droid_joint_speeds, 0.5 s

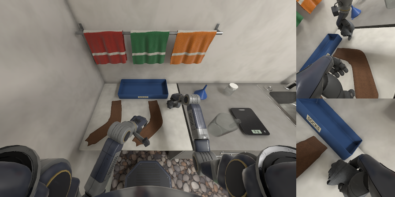R joints 26 19 -27 86 17 -65 -13, 553 -198 344, 3 1 -100, 97 24 4, 20, tips 15 28 125, 21 63 126, 4 63 125, -13 58 121, -28 59 110. L joints 2 -13 -31 126 -4 -78 -5, 330 40 401, 0 0 -100, -87 50 0, 46, tips 15 -16 124, 21 -77 125, 4 -77 125, -12 -78 122, -28 -80 109. Torso joints 752. Base. Head 0 52. Camera 108 0 985, 62 0 -79, 0 -100 0

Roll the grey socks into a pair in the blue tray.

[-0.08, 0.24, -0.03, 0.07, -0.01, -0.24, 0.25, 0.83, 0.000, 0.000, 0.000, 0.000, 0.000, 0.000, 0.000, 0.000, 0.000, 0.000, 0.000, 0.000, 0.000, 0.000, 0.000, 0.00, 0.00, 0.00, 0.00, 0.00, 0.00, 0.00, 0.52, 0.000, 0.000, 0.000, 0.000, 0.000, 0.000, 0.000, 0.000, 0.000, 0.000, 0.000, 0.000, 0.000, 0.000, 0.000, 0.000, 0.000, 0.000, 0.000, 0.00, 0.00]
